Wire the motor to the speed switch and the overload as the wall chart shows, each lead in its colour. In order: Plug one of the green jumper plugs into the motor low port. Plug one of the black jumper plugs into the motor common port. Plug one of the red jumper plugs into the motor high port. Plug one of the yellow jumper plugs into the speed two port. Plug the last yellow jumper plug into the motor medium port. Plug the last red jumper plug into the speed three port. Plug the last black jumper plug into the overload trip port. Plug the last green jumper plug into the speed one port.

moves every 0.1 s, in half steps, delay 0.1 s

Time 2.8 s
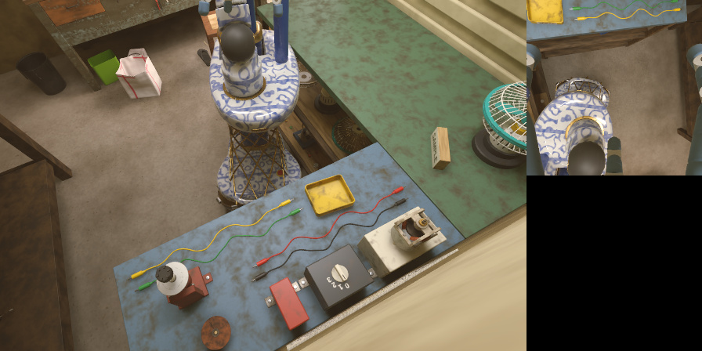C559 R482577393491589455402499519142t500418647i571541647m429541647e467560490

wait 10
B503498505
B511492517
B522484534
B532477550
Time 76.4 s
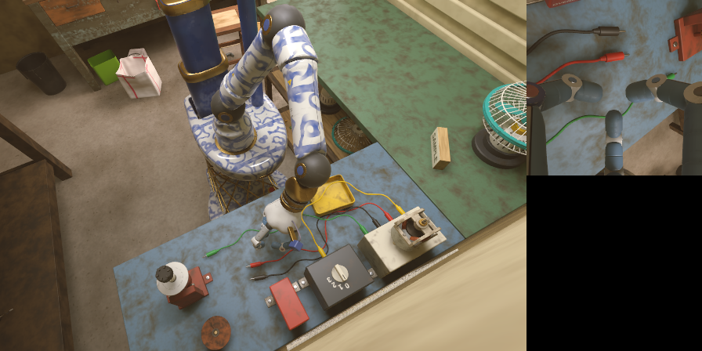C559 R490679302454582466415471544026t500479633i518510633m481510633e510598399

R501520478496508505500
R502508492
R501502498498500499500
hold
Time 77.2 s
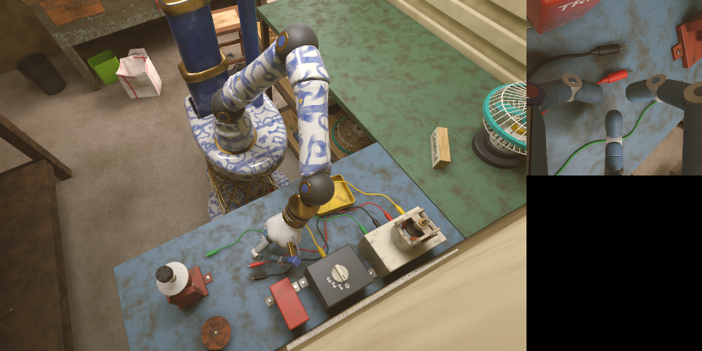C559 R488683299451581467418471549026t500479633i518510633m481510633e513602395

R477536487500508500500
R480536491
R487530494500502500500
R495520497
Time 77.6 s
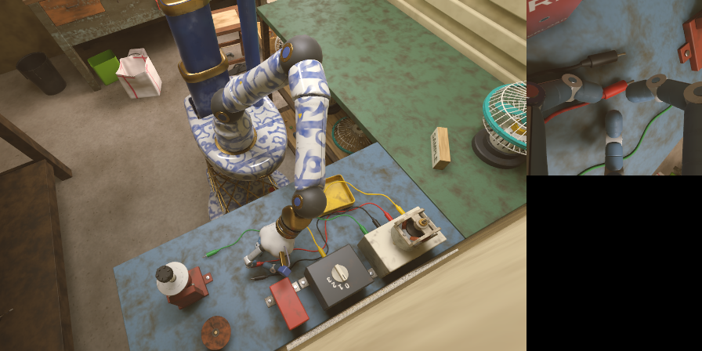C559 R484690296450581469420470553026t500479633i518510633m481510633e515605390

R498514499
hold
R500506500
hold
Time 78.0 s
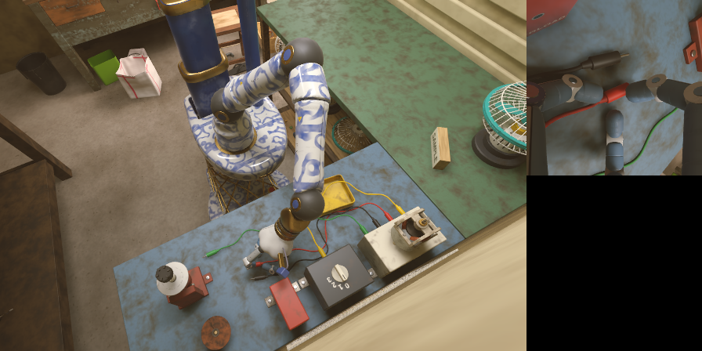C559 R483692296450581470420471553025t500480632i518510633m483511632e516606389

hold
Rt500505500i496498500m503497500
hold
Rt500505500i496498500m504497500
Rt500504500i495498500m503497500
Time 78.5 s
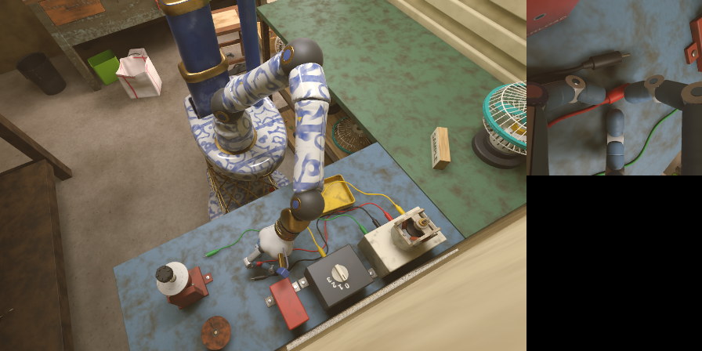C559 R484692296450581470420471553018t500484632i515509633m485510632e516606389

Ri496498500m503497500
Rt500503501i496497500m503497501
Rt500504501i496497500m503497501
Rt500504500i496497500m503497500
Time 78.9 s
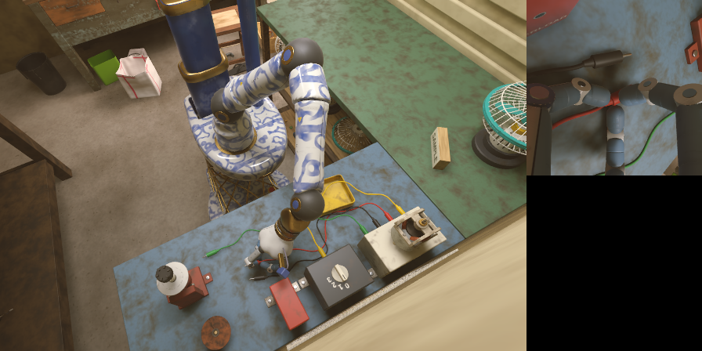C559 R484692296450581469420471553010t500487632i511507633m489508632e516606389

Rt500501499i497498499m502497498
Rt500504497i494497496m506495495
R498502499
R496496498
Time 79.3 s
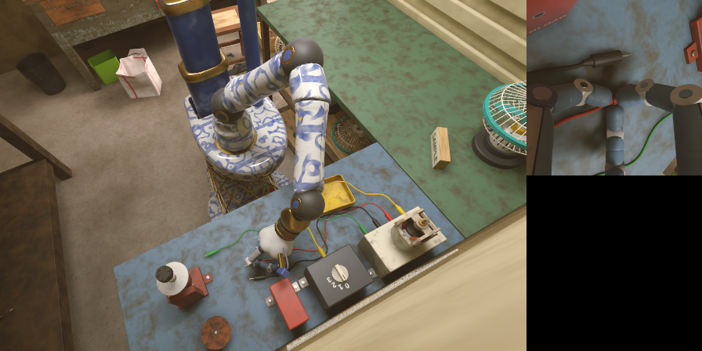C559 R483692296450581469421470553007t500489633i509505632m489507633e516606389

R493486497i496498499
R492474494m505496497
R494466495t500503498
R495462497
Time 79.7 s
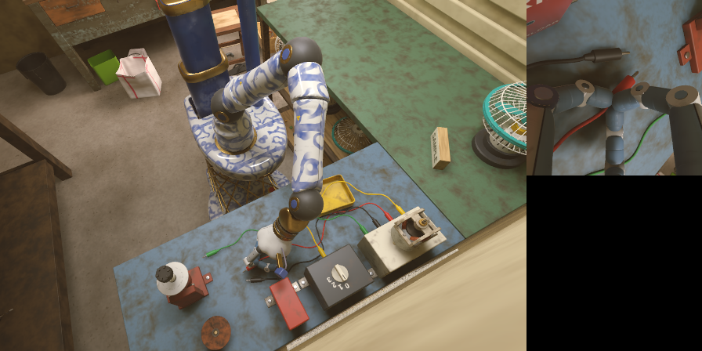C559 R482689295450581469421470553002t500490632i505503630m491506632e515605389

R496468498t500504498i498499499
R498482499
hold
hold
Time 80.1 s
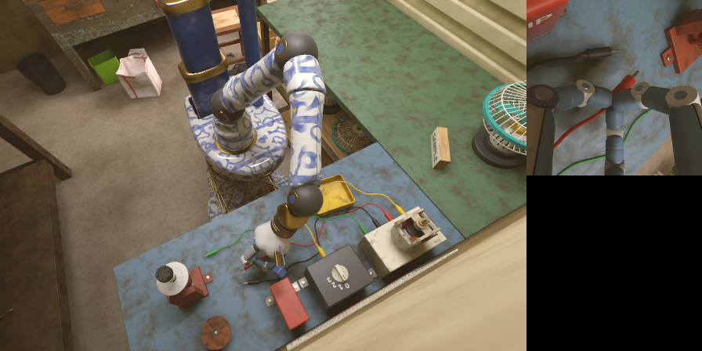C559 R482683295450581469420471553001t500490633i505503630m492505633e513603390

hold
hold
R502492501501494498500
R505482503503486495500
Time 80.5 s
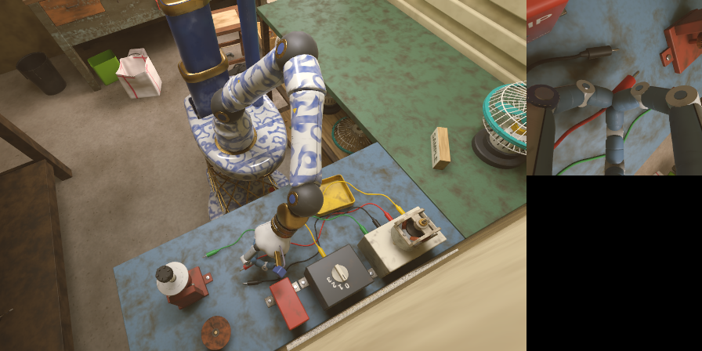C559 R482683295450581469420470553001t500490633i505503630m492506633e513603390

R510464507507478490500
R514448509510472487500
R517442510513468486500
R519444511513466486500t500505497i496498498m506496495
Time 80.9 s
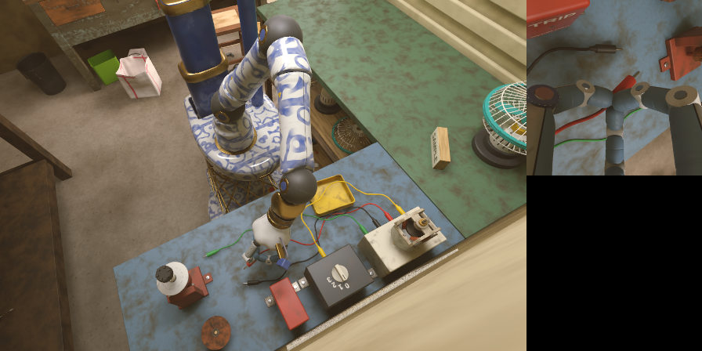C559 R485674297464587466409475533001t500490633i505503630m491506633e500593395

R521448512512464488500i496497498m507495495
R523454513513464491500t500506496i495497497
R525462514512464492500
R525468514510464493500m508495494
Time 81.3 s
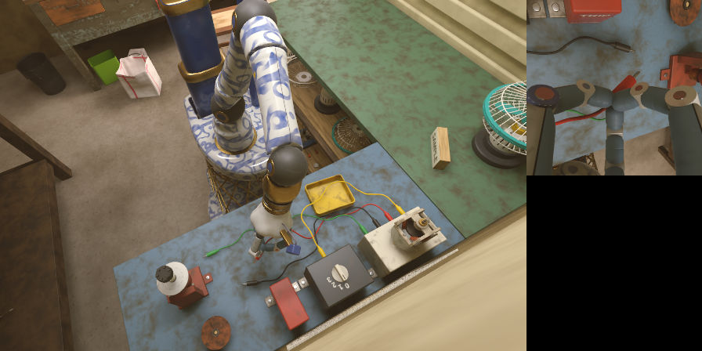C559 R491664299479592467402480506001t500491633i505503630m492505633e488587398

R526476514506462496500
R529484513503462499500
R530494512500462500500
R529504513497462501500
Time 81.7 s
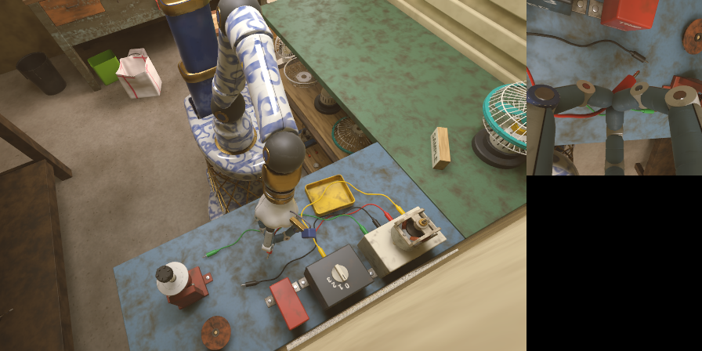C559 R496661302489593465403482482001t500491633i505503630m492505633e482585400

R527514513493462501500
R528520511491462500500t500505497i496498498m507496495
R526526510487464499500t500506496i496497497m507495494
R526534510485466500500t500505497i496497498m507495495
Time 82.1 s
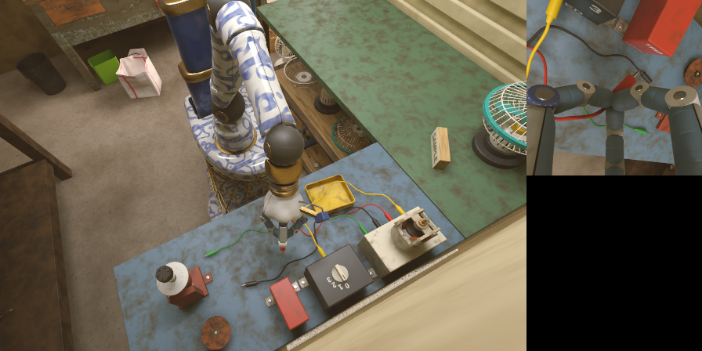C559 R502664304499591459412479457001t500491633i505503630m492506633e477583403

R526542510481466498500i497498498m506496496
R526546505479466497500i496497498m507495495
R524550505480468495500i497498498m506496495
R522548501481470493500i496497498m507495495
